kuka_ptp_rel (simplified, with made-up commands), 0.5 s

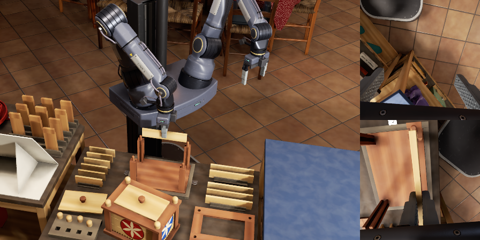R joints 28 10 27 130 -35 46 -17, 320 -249 191, 0 0 -100, -66 75 0, 7. L joints -6 1 -1 120 -22 63 16, 332 240 282, 0 0 -100, 0 100 0, 110. Torso joints 477. Base. Camera 1396 -1118 1350, -59 52 -62, 63 77 4

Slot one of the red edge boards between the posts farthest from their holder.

R: PTP_REL {A1 -0.67, A2 3.81, A3 -2.06, A4 1.21, A5 -5.09, A6 -3.73, A7 4.14}
R: GRIP(0.5)
